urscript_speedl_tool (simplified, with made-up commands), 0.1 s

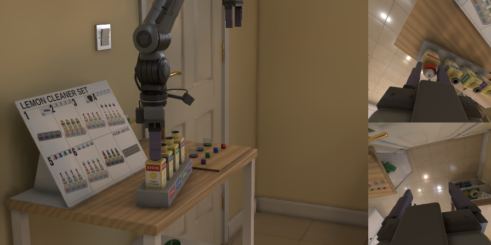R 203 96 2367, 0 100 0, 43 0 90, 94. L -78 372 1383, 0 100 0, -7 0 100, 41. Base. Camera 505, 0 21 98, 100 1 0

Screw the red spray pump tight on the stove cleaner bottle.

right: speedl(in_tool([0.000, 0.000, 0.000, 0.00, 0.00, 0.00]), a=5)
right: rq_move(0)
left: speedl(in_tool([0.000, 0.000, 0.000, -0.01, 0.01, -2.03]), a=5)
left: rq_move(144)
set_base([0.000, 0.000, 0.00])
